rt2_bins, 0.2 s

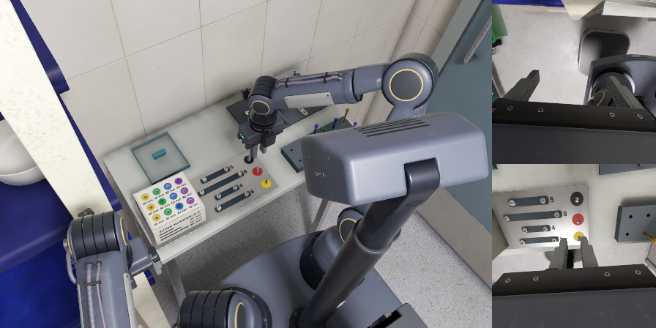R 402 -126 990, 1 0 -100, 2 -100 0, 20. L 191 312 1123, 0 0 -100, 0 -100 0, 110. Base. Camera -126 276 1944, 45 -31 -84, -52 -85 4

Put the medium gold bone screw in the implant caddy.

0 120 84 129 128 128 128 209 128 128 128 128 128 128 0 128 128 128
